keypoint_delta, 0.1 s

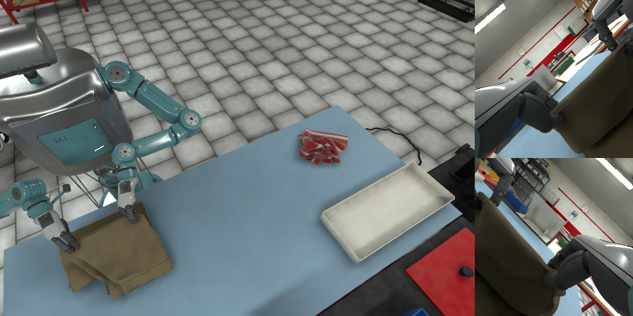R -537 815 257, 27 90 -35, 55 -44 -71, 5, tips 17 29 125, 22 49 125, 6 48 127. L -366 814 348, 12 90 -42, -25 44 86, 5, tips 17 -29 125, 22 -49 125, 7 -49 126. Base. Camera 956, -2 81 59, 100 2 0

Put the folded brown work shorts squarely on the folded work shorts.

R494512509503498496498502502t502534487i496480490m499488493 L494512510502498495499502503t502467487i497520490m498511493 B500500500
